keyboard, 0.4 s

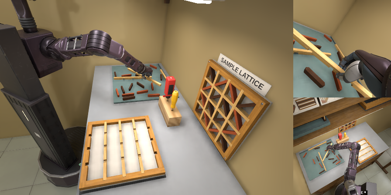R 21 511 893, 10 97 24, 61 -25 75, 7, tips 12 29 105, 20 49 105, 5 49 105, -8 35 47, -18 35 43. Base. Camera 614, 3 61 79, 100 -5 0

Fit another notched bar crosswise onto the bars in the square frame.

> a11 s79 i4 e20 j2 x7 thumb -1 0 0 ring -1 1 -1
